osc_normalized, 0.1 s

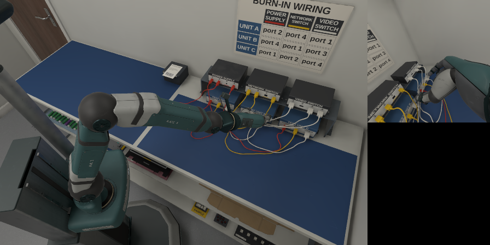R 705 201 1125, 48 71 -52, 83 -56 0, 39, tips 15 10 124, 15 84 125, 7 43 74. Base. Camera 433 -350 1819, -2 62 -78, 99 -9 -10

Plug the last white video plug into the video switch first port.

done
